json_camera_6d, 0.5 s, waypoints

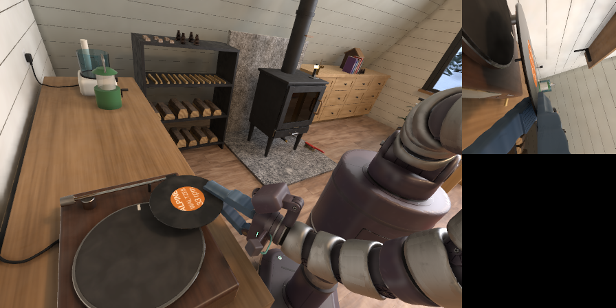R -53 88 563, -82 -42 39, 17 -83 -54, 2. Camera 519, 16 -82 -55
{"arm": {"position": [-0.053, 0.088, 0.563], "rotation": [-0.546, 0.378, -0.748, 0.166, -0.826, -0.539], "gripper": 0.002}}

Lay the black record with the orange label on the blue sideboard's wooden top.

{"arm": {"position": [-0.125, -0.019, 0.696], "rotation": [-0.513, 0.399, -0.760, 0.165, -0.823, -0.543], "gripper": 0.000}}
